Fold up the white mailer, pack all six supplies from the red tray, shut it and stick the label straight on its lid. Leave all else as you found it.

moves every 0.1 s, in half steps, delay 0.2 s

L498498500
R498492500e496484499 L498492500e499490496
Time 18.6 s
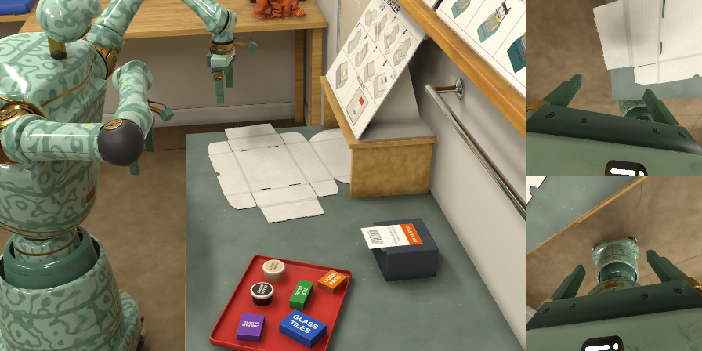C530 R417712626500600499482499402110e421661555 L464707719499600501482500402110e411624760

R496478499e484452500 L498476500e493470489
R496460501500500498500e476428499 L496458499500500498500e488452486
R496448501e472422500 L496448501e486446486
R498450500e474432501 L498452502e489450489
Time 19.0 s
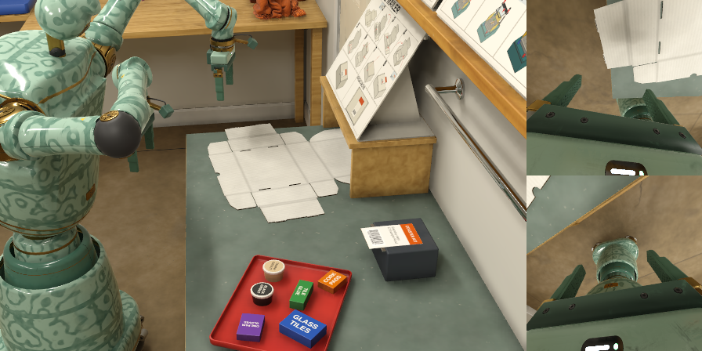C530 R416707626500600499481499402110e418652555 L464702719500600501482500402110e409618758

R500458500e478442501 L500460500e495458491
R502466500e480448501 L500464498e499462492
R500474500e482454502 L500472500e503464492
R500486500e488468502 L502488500e507478495
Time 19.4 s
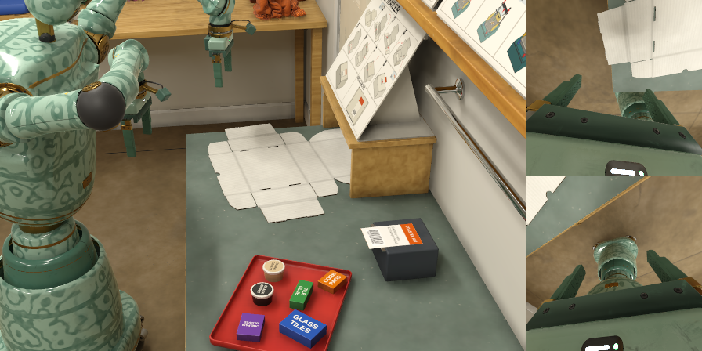C530 R416698627500600499481499402110e413638556 L464693719500600501482501402110e408608755

hold
R502500498500500502500 L500502500500500502500
hold
R498498500
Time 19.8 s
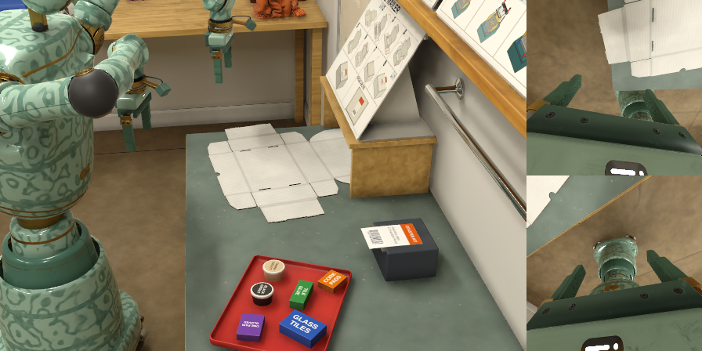C530 R417696626500600499481499402110e412634556 L464692719499600501482501402110e409606755

L498496500
B502497506
B507492516
B512486528
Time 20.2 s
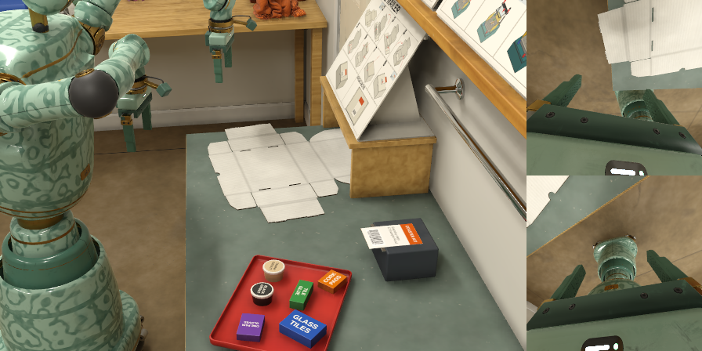C530 R417696627500600499482499402110e413634556 L464691720499600501483500401110e409606755

B516481538
B520477546
B523475551
B523474553
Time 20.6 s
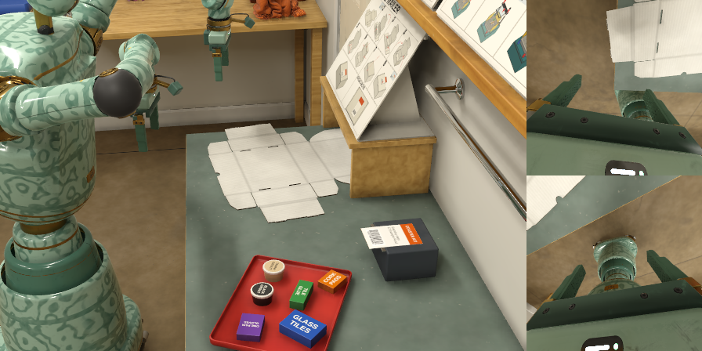C530 R425696627500600499493499400110e428634556 L462691724499600500494500400110e403606753

B522475551
B521477547
B517480539
B513485529
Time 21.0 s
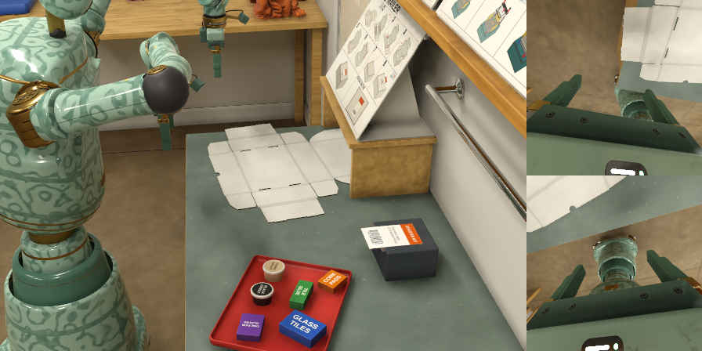C530 R436696629500600499508499400110e451634559 L458691731499600500509500400110e396606751

B508491518
hold
hold
hold
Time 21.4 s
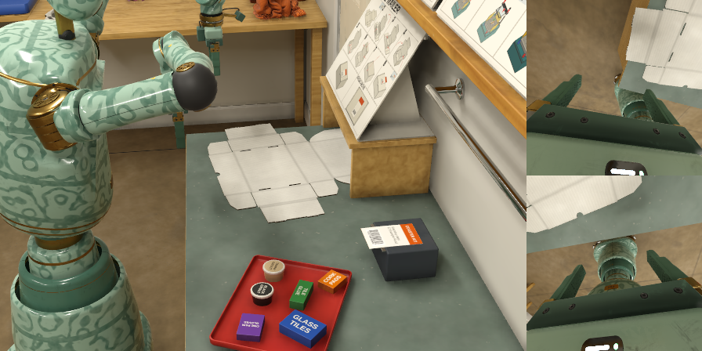C530 R441696630500600499514499401110e459634562 L456691733499600500515500401110e393606749

hold
E499500
E486501
E459503
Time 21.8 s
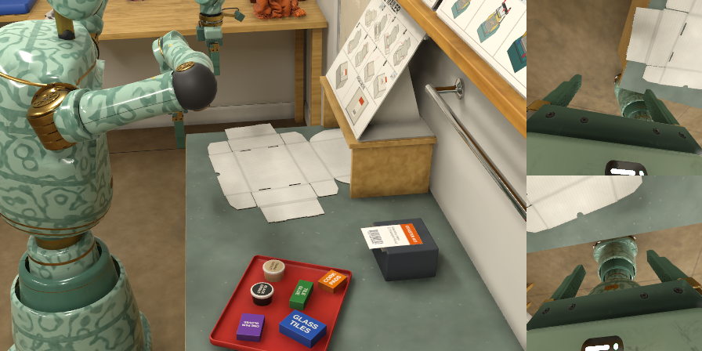C530 R441696630500600499514499401110e459634561 L456691733499600500515500401110e393606749

E425506
E398508
E388508
E398507
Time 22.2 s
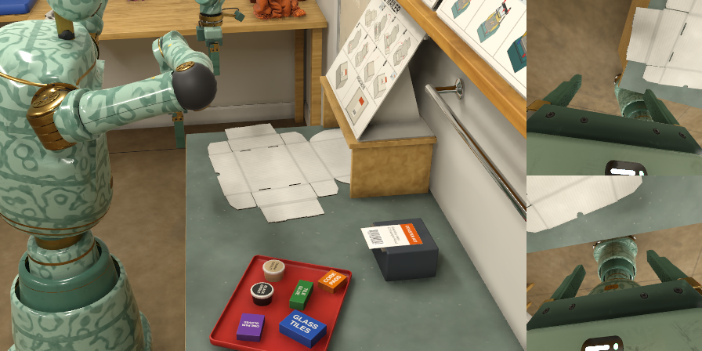C530 R441696630500600499514499401110e459634561 L456691733499600500515500401110e393606749

E426505
hold
hold
hold
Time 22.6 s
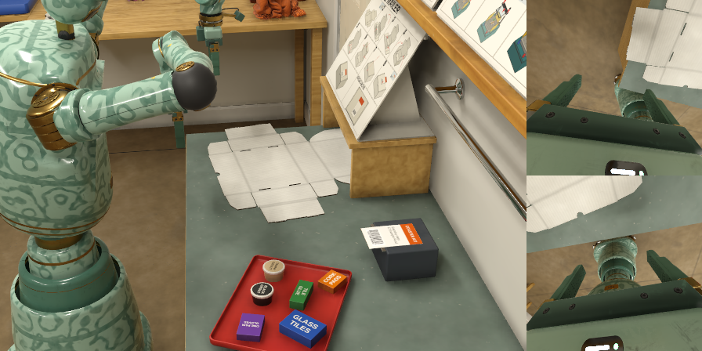C530 R441696630500600499514499401110e459634561 L456691733499600500515500401110e393606749

hold
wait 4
R494500503500500502500
R489500506503502506500e500502502
R482502512506502511500e501502496
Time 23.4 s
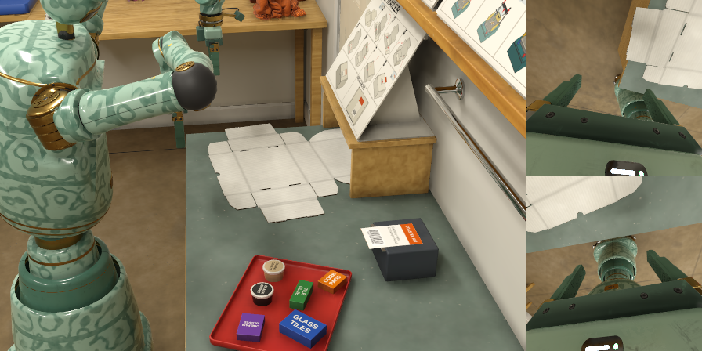C530 R441696630500600499514499401110e459635562 L456691733499600500515500401110e393606749

R475502517509502517500e500502500
R470500524510504521500e502506502
R463498529513508526500e502506500
R456494535516510530500e502506500
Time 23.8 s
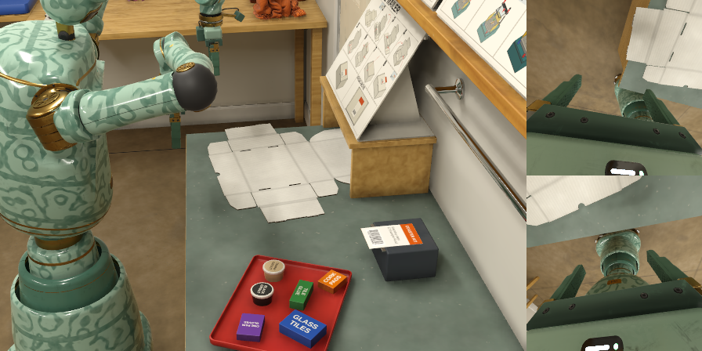C530 R436697633490599504512506401110e459635562 L456691733499600500515500401110e393605749

R451490542519514535500e504512497
R448482550522518541500e504514497
R448472557523522545500e504514499
R453462564523528549500e504516499
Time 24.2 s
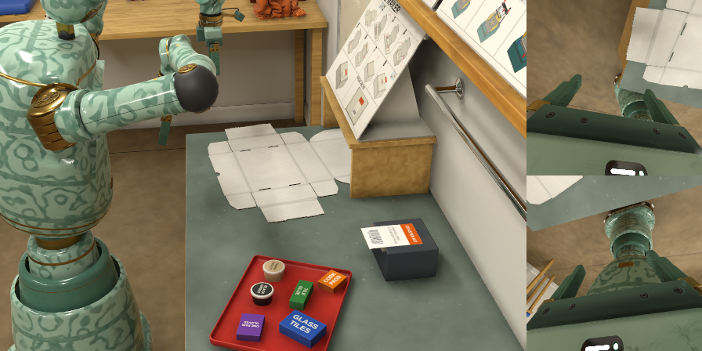C530 R427695642468593518500519402110e460637562 L456691733499600500515500401110e393606749

R460452571524534552500e504514497
R472442579525540556500e504516499
R487434584523546559500e505520503
R510430588522554561500e504520501
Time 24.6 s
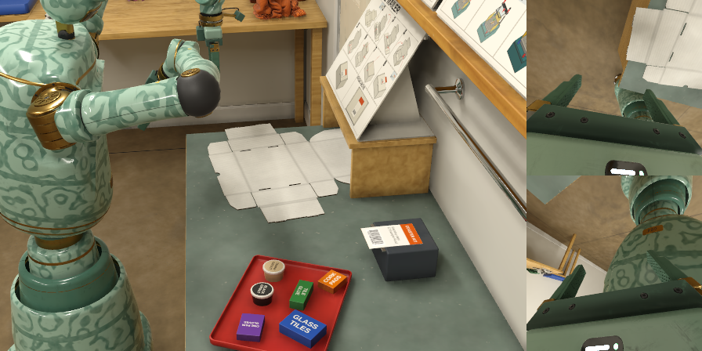C530 R418687656445572543469530410110e461639563 L456691733499600500515500401110e393606749

R535428587518560566500e504522501
R565434584517566566500e504522499
R592446576513572567500e504522497
R617464568507578568500e504524499
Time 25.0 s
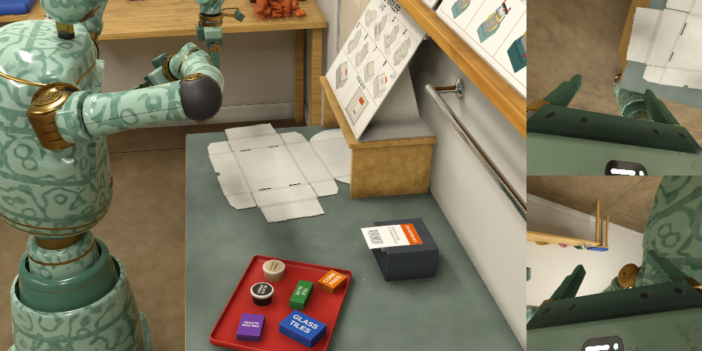C530 R422672675445537574425516436110e461643564 L456691733499600500515500401110e393605749

R636486552500582567500
R647508533494582566500
R647530515491582569500e504524501
R634548497487580574500
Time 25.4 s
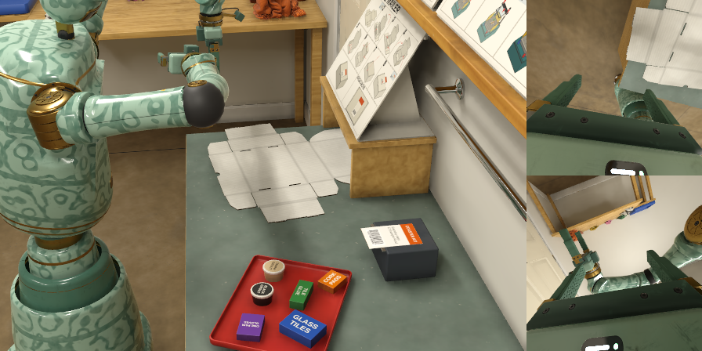C530 R448666688484517597404473488110e462646564 L456691733499600500515500401110e393605749

R611560485485576580500
R585562478488574586500e503508516
R560564470488572586500e503510518
R538570462485568584500e503510516
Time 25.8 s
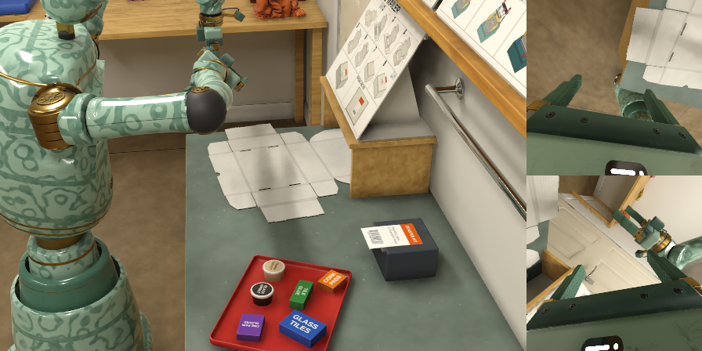C530 R475677687527530592442429540110e463649567 L456691733499600500515500401110e393606749

R518572456485566580500e502504520
R501572453481564575500e502500520
R486566450480560567500e502500520
R474560446477556561500e501502518
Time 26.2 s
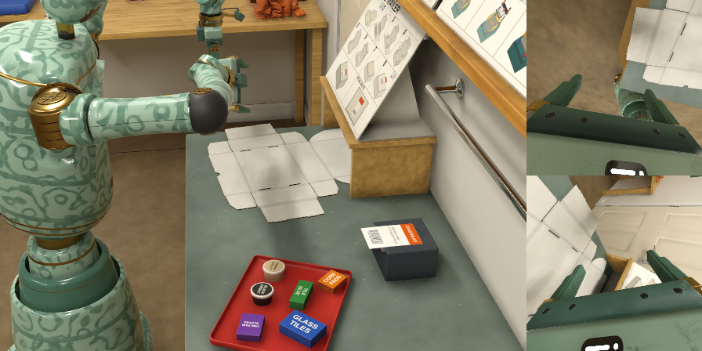C530 R482692678542560569517421559110e463651570 L456691733499600500515500401110e393606749

R463554446474550556500e501502518
R455544447473546550500e501500518
R452534450474542544500e501502516
R452526452474536537500e500502512
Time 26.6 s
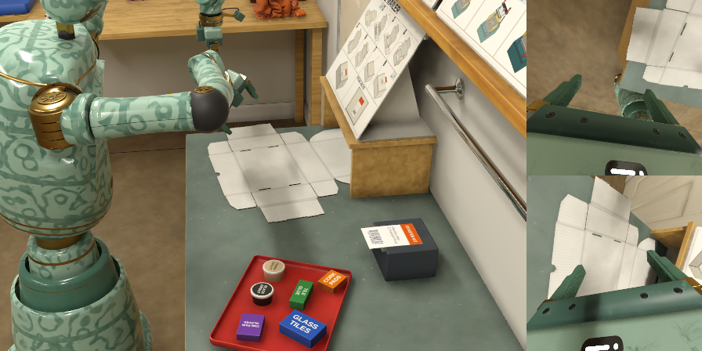C530 R476705667532585541569449551110e464652574 L456691733499600500515500401110e393606749

R453520456474530533500e500500512
R456512461475526529500e500500512
R459506467478522524500e500502512
R464502472481518520500e500502510
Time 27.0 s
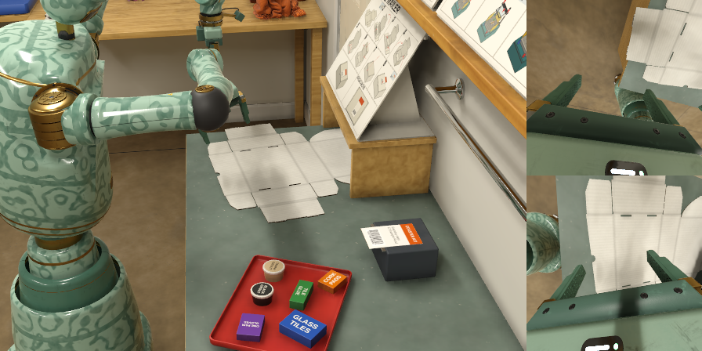C530 R466710657515597518591479536110e464652576 L456691733499600500515500401110e393606749

R471500475483514515500e500500510
R476500480486510513500e500500508
R483498485489506508500e499500506
R488498490493504505500e500500502
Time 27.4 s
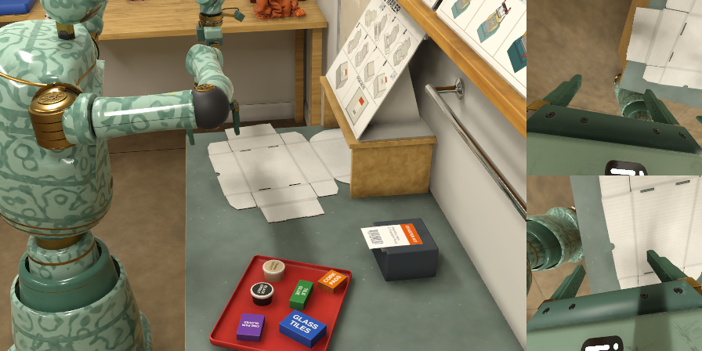C530 R459710651504600504596496526110e464653578 L456691733499600500515500401110e393606749

hold
hold
R500498500500500500500
hold
